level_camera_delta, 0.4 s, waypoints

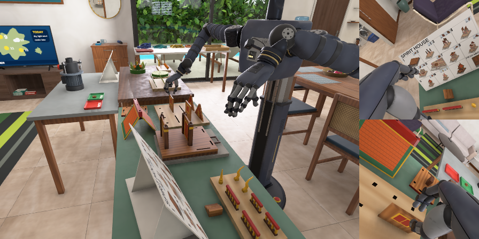R -52 482 1396, -4 100 -2, -96 -4 -28, 22, tips 15 28 124, 24 65 125, 7 65 125, -10 40 66, -21 39 59. L 195 249 596, 0 100 0, 85 0 52, 96, tips 15 12 123, 21 -106 124, 4 -106 125, -13 -107 122, -28 -104 102. Base. Camera 632, 0 44 90, 100 -1 0

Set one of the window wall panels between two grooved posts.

R499538500500500500499t500500500i500499500m500500500r500500500l500500500 L500500500 B500500500
